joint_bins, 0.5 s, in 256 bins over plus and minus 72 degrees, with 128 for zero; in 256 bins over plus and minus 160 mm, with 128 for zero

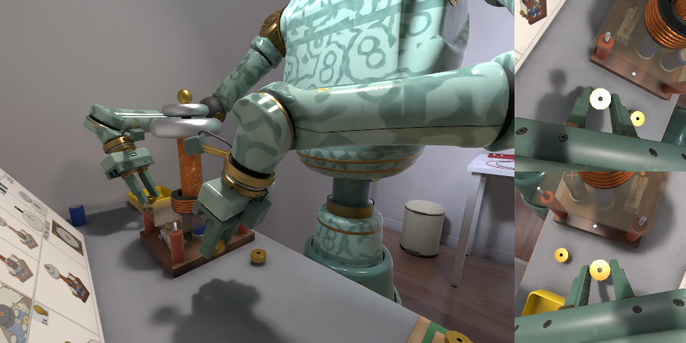R joints 39 22 -17 60 102 -134 -70, 466 -271 856, -28 39 -88, 81 59 0, 29. L joints 45 28 -70 94 72 -69 7, 440 36 855, 16 -44 -88, -94 -34 0, 29. Torso joints 406. Base. Camera 589 339 1046, -59 -77 -23, -79 61 -2

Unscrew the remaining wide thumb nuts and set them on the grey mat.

131 122 128 104 106 151 100 50 122 123 127 112 122 142 114 50 128 128 128 128
